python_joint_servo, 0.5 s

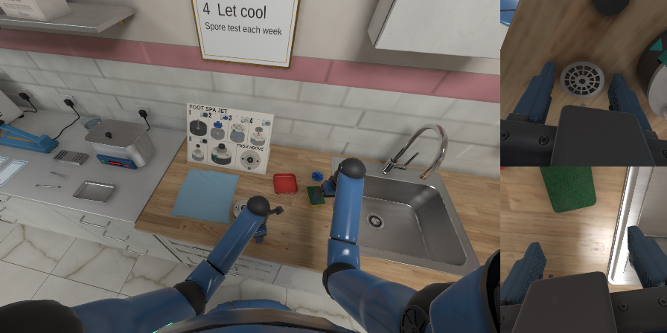R joints 16 12 102 2 -110 -16, 500 -331 114, 8 1 -100, 0 -100 -1, 94. L joints -38 10 88 0 -98 138, 414 -42 17, 1 0 -100, 98 18 1, 62. Torso joints 830. Base. Camera 106 -3 840, 62 -2 -78, -4 -100 0
right.servo_j([0.286, 0.214, 1.786, 0.036, -1.922, -0.272])
right.gripper.move(0.094)
left.servo_j([-0.659, 0.177, 1.532, -0.002, -1.702, 2.405])
left.gripper.move(0.062)
torso.move(0.830)
base.move(0.000, 0.000, 0.000)

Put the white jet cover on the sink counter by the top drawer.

right.servo_j([0.285, 0.216, 1.783, 0.036, -1.921, -0.271])
left.servo_j([-0.589, 0.245, 1.668, -0.001, -1.910, 1.873])
left.gripper.move(0.058)
